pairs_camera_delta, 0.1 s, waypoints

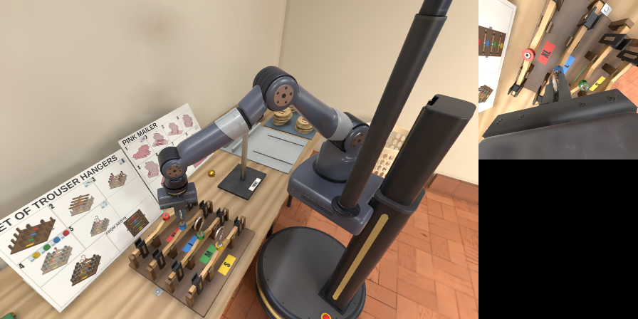R -191 186 783, -4 80 60, 95 -16 28, 6. Base. Camera 776, 4 -80 -60

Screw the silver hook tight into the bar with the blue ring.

position x=+0 y=+0 z=+0 rotation rx=-1.5 ry=+24.0 rz=+18.0 grip=-6 | base forward=+0 left=-1 turn_left=+0.0
